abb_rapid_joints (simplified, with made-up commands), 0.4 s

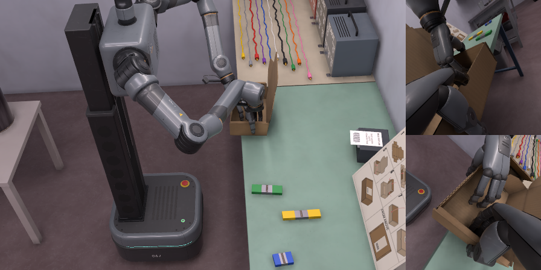R joints 43 47 -62 109 63 -69 -23, 489 -90 829, 3 -35 -94, 6 94 -35, 24, tips 14 32 121, 26 72 124, 6 73 124, -15 71 121. L joints 65 61 -114 112 -31 -16 109, 429 37 808, 7 -16 -98, -59 79 -17, 92, tips 17 8 123, 28 -95 124, 6 -104 123, -17 -92 120. Torso joints 683. Base. Camera 410 -1507 2181, -6 72 -69, 100 2 -7
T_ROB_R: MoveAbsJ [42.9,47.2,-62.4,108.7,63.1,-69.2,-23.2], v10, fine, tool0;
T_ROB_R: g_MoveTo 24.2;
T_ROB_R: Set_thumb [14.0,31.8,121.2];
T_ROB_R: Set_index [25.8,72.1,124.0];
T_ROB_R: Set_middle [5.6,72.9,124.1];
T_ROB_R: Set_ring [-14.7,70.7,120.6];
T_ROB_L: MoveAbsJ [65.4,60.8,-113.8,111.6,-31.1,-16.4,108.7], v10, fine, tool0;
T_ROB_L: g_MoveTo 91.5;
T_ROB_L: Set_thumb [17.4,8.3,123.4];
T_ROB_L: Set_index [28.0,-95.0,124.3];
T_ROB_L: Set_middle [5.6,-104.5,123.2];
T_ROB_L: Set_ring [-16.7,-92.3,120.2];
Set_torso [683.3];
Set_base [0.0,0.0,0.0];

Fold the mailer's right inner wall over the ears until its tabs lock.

T_ROB_R: MoveAbsJ [42.3,47.9,-61.6,108.9,64.5,-68.2,-25.0], v10, fine, tool0;
T_ROB_R: g_MoveTo 8.7;
T_ROB_R: Set_thumb [16.1,53.1,113.8];
T_ROB_R: Set_index [24.4,52.1,118.6];
T_ROB_R: Set_middle [5.6,59.3,118.4];
T_ROB_R: Set_ring [-14.8,70.6,120.6];
T_ROB_L: MoveAbsJ [67.7,59.4,-116.7,110.6,-27.8,-15.8,108.5], v30, fine, tool0;
T_ROB_L: g_MoveTo 77.2;
T_ROB_L: Set_thumb [17.2,8.4,123.6];
T_ROB_L: Set_index [28.0,-91.2,125.3];
T_ROB_L: Set_middle [5.6,-92.6,124.5];
T_ROB_L: Set_ring [-16.0,-88.1,120.8];
